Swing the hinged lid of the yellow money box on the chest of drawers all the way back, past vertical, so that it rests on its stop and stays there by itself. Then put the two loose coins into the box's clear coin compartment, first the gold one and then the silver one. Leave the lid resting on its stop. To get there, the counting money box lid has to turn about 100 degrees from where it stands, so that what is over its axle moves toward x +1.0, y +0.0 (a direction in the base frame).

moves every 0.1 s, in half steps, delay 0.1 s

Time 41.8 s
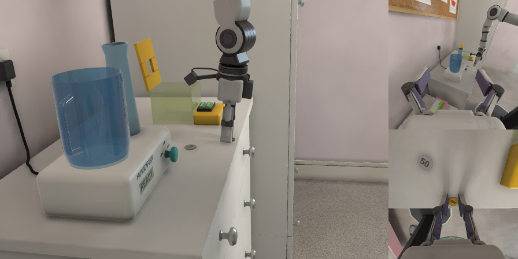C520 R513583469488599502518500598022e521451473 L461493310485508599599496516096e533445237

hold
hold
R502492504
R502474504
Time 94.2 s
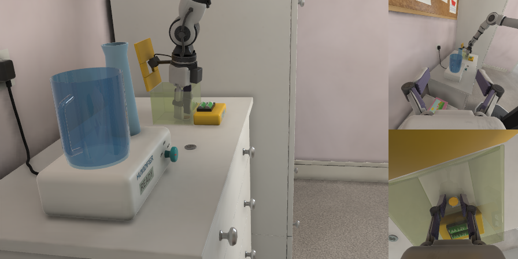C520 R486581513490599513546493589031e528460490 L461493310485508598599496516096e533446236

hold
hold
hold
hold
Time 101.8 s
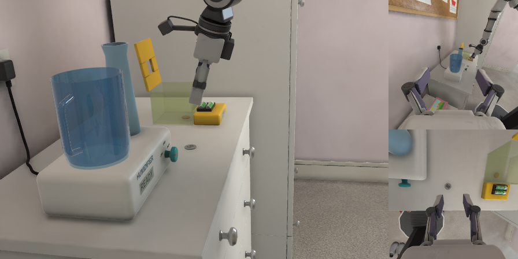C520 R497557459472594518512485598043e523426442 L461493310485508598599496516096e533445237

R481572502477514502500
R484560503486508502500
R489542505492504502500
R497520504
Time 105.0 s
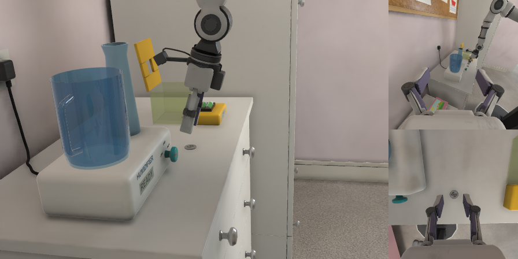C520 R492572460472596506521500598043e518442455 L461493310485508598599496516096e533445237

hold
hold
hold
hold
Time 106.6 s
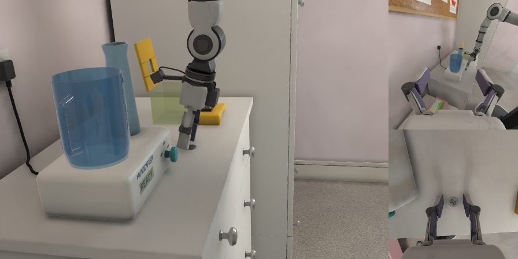C520 R490582461475597506527501596043e515451455 L461493310485508598599496516096e533445237

hold
R503504501500500500487
hold
hold
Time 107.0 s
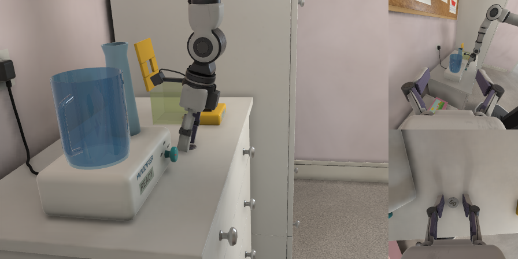C520 R490583461475597507527500596033e515453455 L461493310485508599599496516096e533445237

hold
hold
hold
hold
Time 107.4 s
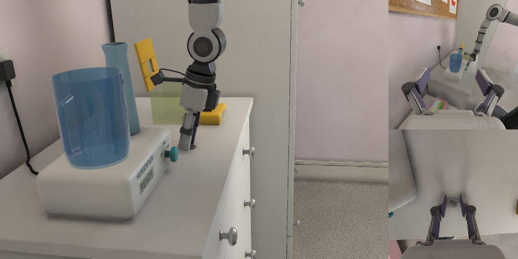C520 R490583461475597507527500596030e515452455 L461493310485508599599496516096e533445237

hold
hold
hold
hold
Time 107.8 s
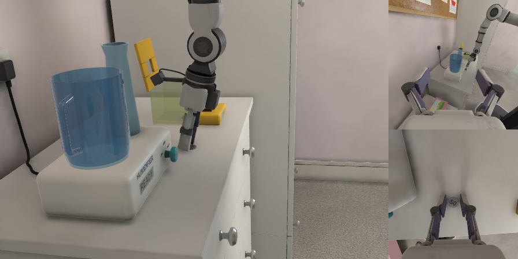C520 R490583461475597507527500596030e515452455 L461493310485508599599496516096e533445237

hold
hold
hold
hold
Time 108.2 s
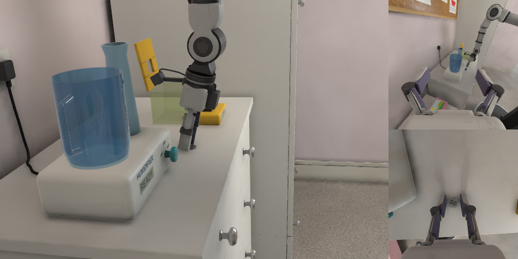C520 R490583461475597507527500596030e515452455 L461493310485508599599496516096e533445237

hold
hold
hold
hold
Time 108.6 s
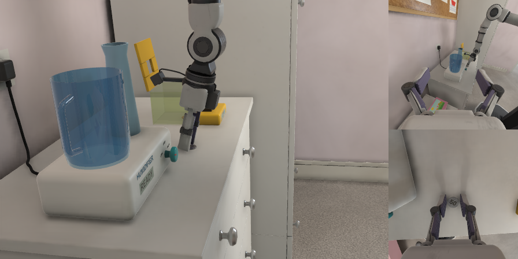C520 R490583461475597507527500596030e515452455 L461493310485508599599496516096e533445237

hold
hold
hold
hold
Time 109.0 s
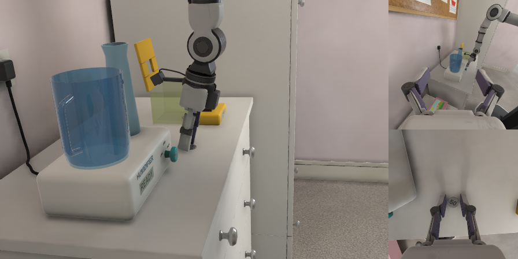C520 R490583461475597507527500596030e515452455 L461493310485508599599496516096e533445237

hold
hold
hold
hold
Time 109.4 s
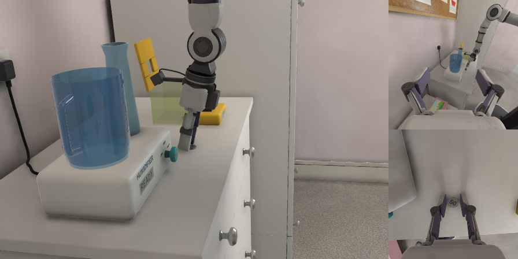C520 R490583461475597507527500596030e515452455 L461493310485508599599496516096e533445237

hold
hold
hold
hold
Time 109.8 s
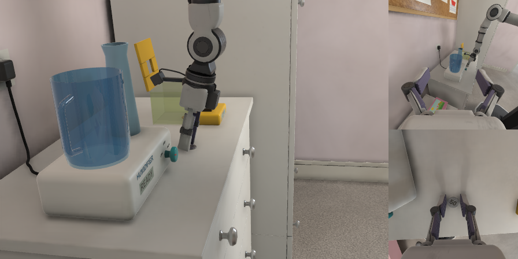C520 R490583461475597507527500596030e515452455 L461493310485508599599496516096e533445237

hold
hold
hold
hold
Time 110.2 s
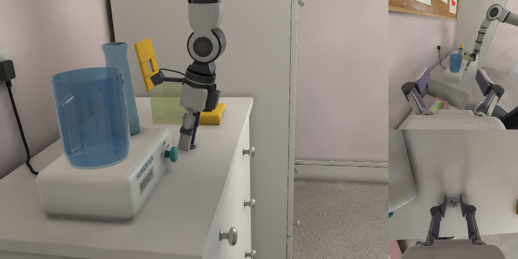C520 R490583461475597507527500596030e515452455 L461493310485508599599496516096e533445237

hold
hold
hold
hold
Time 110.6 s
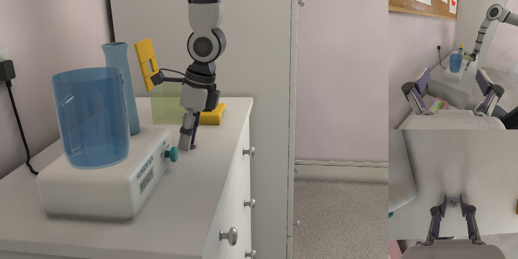C520 R490583461475597507527500596030e515452455 L461493310485508598599496516096e533445237

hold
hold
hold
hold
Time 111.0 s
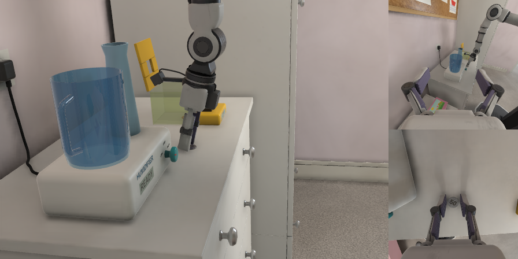C520 R490583461475597507527500596030e515452455 L461493310485508599599496516096e533445237

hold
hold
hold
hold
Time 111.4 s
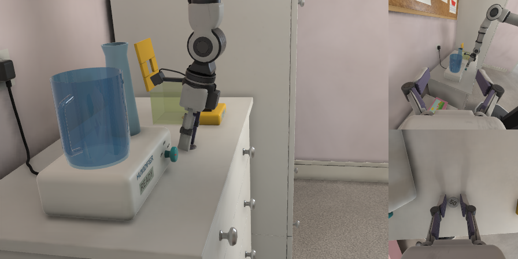C520 R490583461475597507527500596030e515452455 L461493310485508599599496516096e533445237

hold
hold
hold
R503506501500500500494
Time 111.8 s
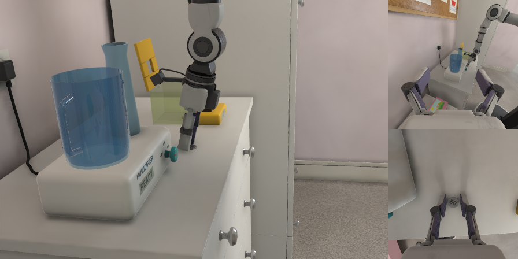C520 R490583461475597507527500596030e515452455 L461493310485508599599496516096e533445237

hold
hold
hold
hold
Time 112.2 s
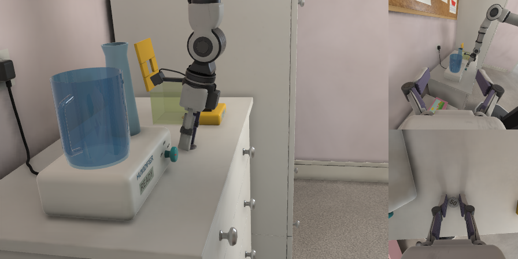C520 R490583461475597507527500596026e515452455 L461493310485508599599496516096e533445237

hold
hold
hold
hold
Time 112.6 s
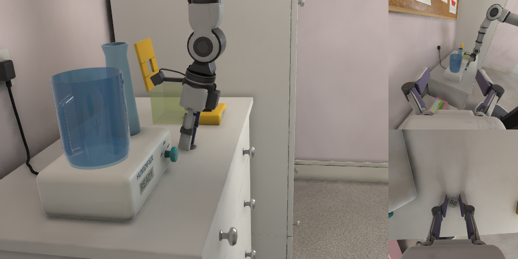C520 R490583461475597507527500596026e515452455 L461493310485508599599496516096e533445237

hold
hold
hold
hold
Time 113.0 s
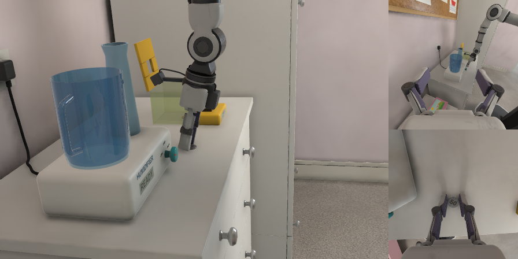C520 R490583461475597507527500596026e515452455 L461493310485508599599496516096e533445237

hold
hold
hold
hold
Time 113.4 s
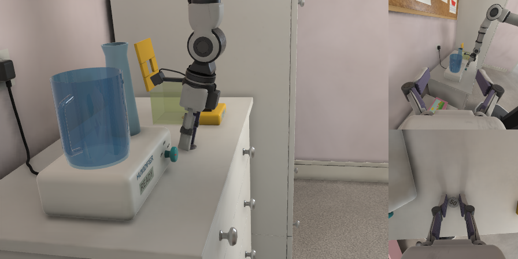C520 R490583461475597507527500596026e515452455 L461493310485508599599496516096e533445237

hold
hold
hold
R502492504
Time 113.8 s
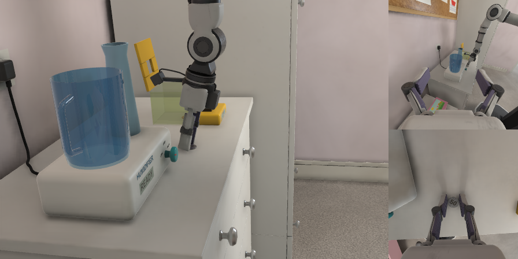C520 R490583461475597507527500596026e515452455 L461493310485508599599496516096e533445237

R503480505501502502500
R502466514502508504500
R503460521502514504500
R503466521502514504500
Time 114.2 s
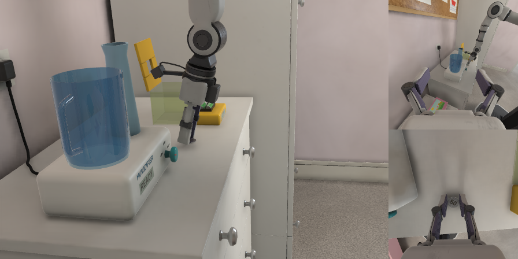C520 R490578463474596508530500595026e516449456 L461493310485508599599496516096e533445237

R503478516502512504500
hold
R500496504
hold
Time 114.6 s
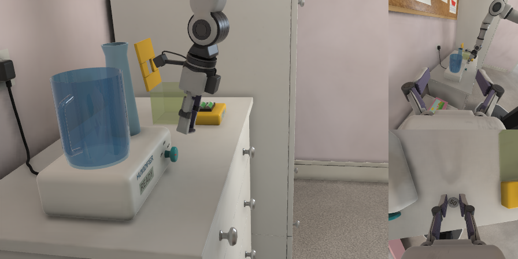C520 R490574465473596511537500593026e517445457 L461493310485508598599496516096e533446236

hold
hold
hold
hold
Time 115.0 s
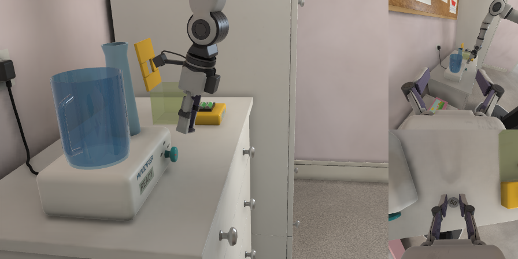C520 R490574465473596511537500593026e517445457 L461493310485508599599496516096e533445237

hold
hold
hold
hold
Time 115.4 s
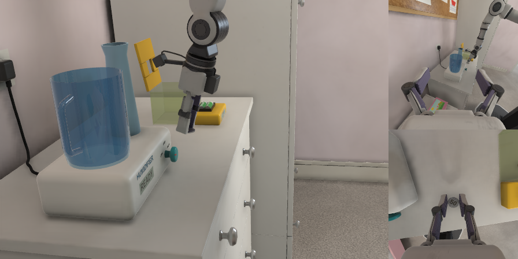C520 R490574465473596511537500593026e517445457 L461493310485508599599496516096e533445237

hold
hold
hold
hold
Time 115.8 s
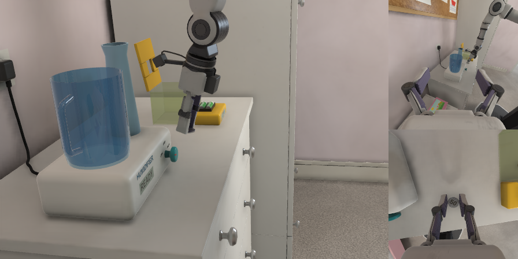C520 R490574465473596511537500593026e517445457 L461493310485508599599496516096e533445237

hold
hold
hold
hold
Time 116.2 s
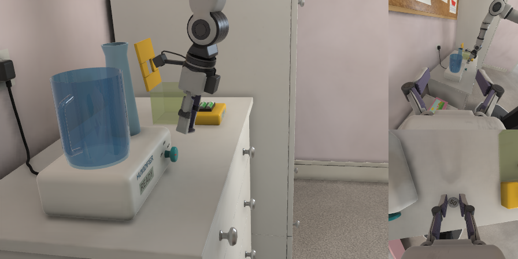C520 R490574465473596511537500593026e517445457 L461493310485508598599496516096e533445237

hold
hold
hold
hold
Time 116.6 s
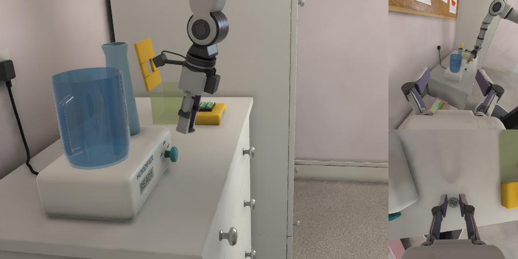C520 R490574465473596511537500593026e517445457 L461493310485508599599496516096e533445237

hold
R503484501
R503464501501500502500
R503442505510494502500
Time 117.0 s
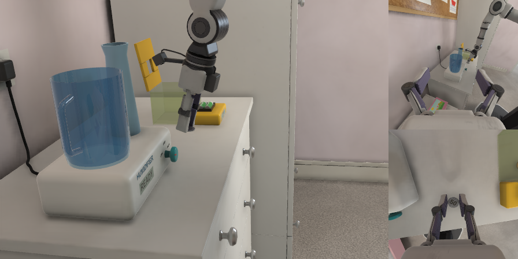C520 R490572465473596511537500593026e518444457 L461493310485508598599496516096e533446237

R501428511521488501500
R500418513529484500500
R499414521534484497500
R495410537535488495500
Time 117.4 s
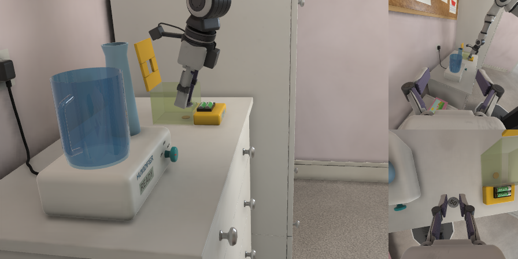C520 R490557467471593523529486595026e522432452 L461493310485508599599496516096e533446236

R493414556532496492500
R490438582520508491500
R486466602507520488500
R483494614493526486500
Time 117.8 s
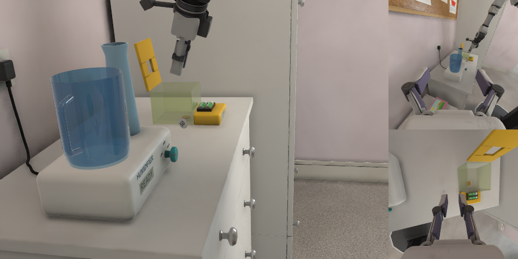C520 R488542480476589539527468591024e528421451 L461493309485508599599496516096e533445237

R487506595488522488500
R494506554490512493500
hold
hold
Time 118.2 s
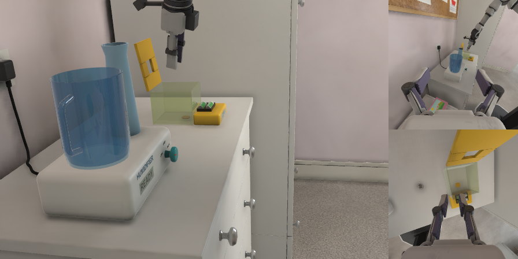C520 R485543495487593534535472589024e532424469 L461493310485508598599496516096e533445237

hold
hold
hold
R504500503
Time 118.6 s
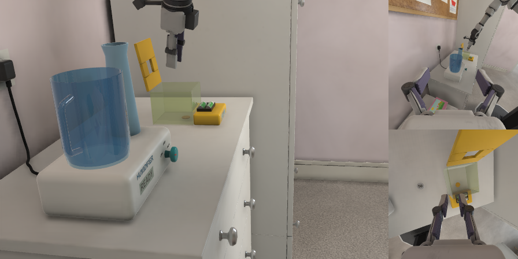C520 R485543494487593535536471589024e531424469 L461493310485508599599496516096e533446236

hold
hold
hold
hold
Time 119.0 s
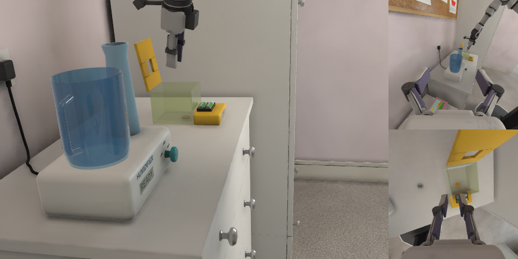C520 R485542494487593535536471589024e532424469 L461493310485508599599496516096e533446237

hold
hold
hold
hold
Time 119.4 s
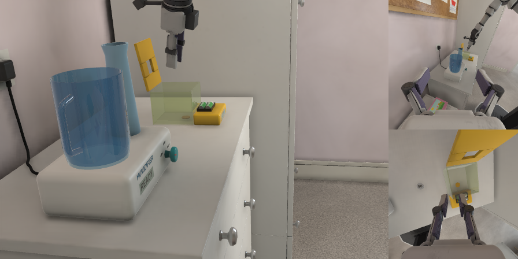C520 R485543495487593535536471589024e532424469 L461493310485508598599496516096e533445237

hold
hold
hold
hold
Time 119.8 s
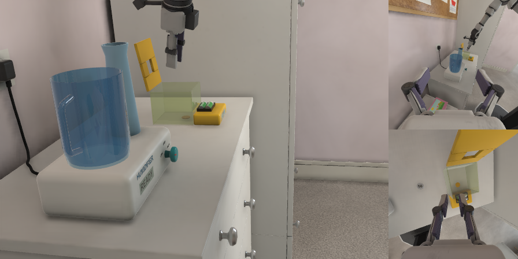C520 R485543494487593535536471589024e532424469 L461493310485508599599496516096e533445237

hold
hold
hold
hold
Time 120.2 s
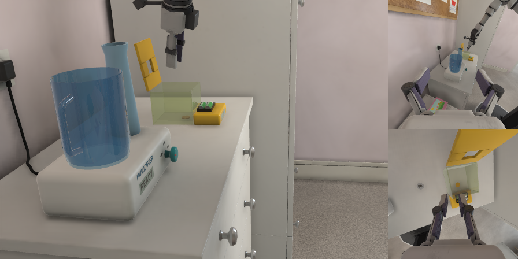C520 R485543494487593535536471589024e532424469 L461493310485508599599496516096e533445237

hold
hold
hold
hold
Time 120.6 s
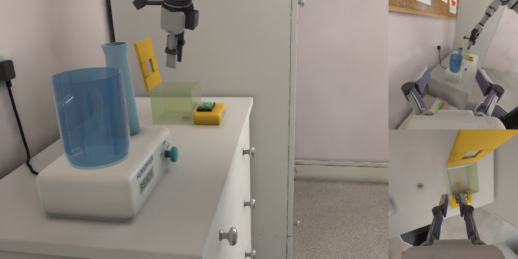C520 R485543494487593535536471589024e532424469 L461493310485508599599496516096e533445237

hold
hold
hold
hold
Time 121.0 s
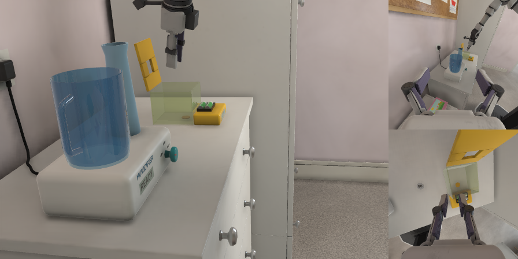C520 R485543494487593535536471589024e532424469 L461493310485508599599496516096e533445237

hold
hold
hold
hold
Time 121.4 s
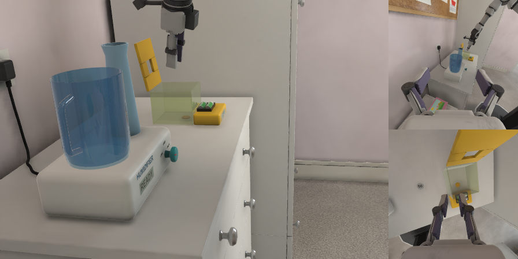C520 R485543494487593535536471589024e532424469 L461493310485508599599496516096e533445237

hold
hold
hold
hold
